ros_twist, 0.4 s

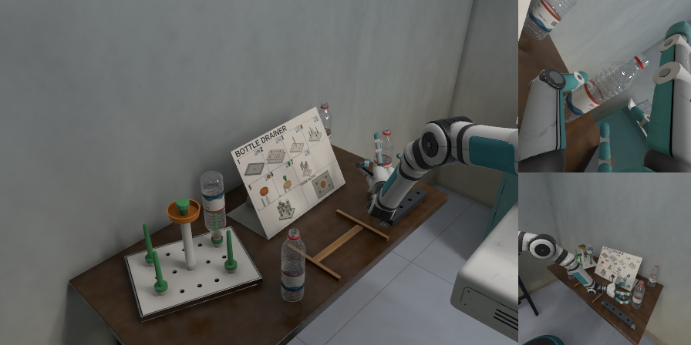R 673 -489 127, 50 -87 0, -87 -50 0, 90, tips 0 -53 147, 111 -36 131, 31 43 146, -31 43 147, -113 -36 129. Base. Camera 11 790 997, 59 -60 -54, -72 -69 -2

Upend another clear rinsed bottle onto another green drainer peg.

twist: {linear: {x: 0.058, y: -0.101, z: -0.002}, angular: {x: 0.00, y: 0.00, z: 0.00}}
gripper: {position: 0.082}
thumb: {thumb_x: 0.000, thumb_y: 0.004, thumb_z: 0.000}
index: {index_x: -0.002, index_y: 0.003, index_z: 0.002}
middle: {middle_x: -0.001, middle_y: -0.003, middle_z: 0.000}
ring: {ring_x: 0.001, ring_y: -0.003, ring_z: 0.000}
little: {little_x: 0.004, little_y: 0.001, little_z: 0.002}
cmd_vel: {linear: {x: 0.000, y: 0.000}, angular: {z: 0.000}}
